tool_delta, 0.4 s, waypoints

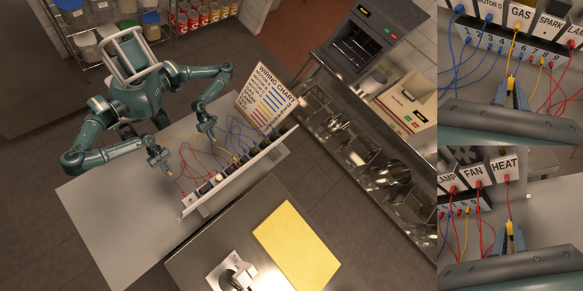R -56 1098 319, 51 68 -53, -72 1 -69, 13. L 176 1103 537, 50 68 -53, -73 0 -68, 13. Base. Camera 1267, 17 90 40, 98 -19 0

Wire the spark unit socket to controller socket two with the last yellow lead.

R516357519496500503487 L505371533495500504487 B500500500
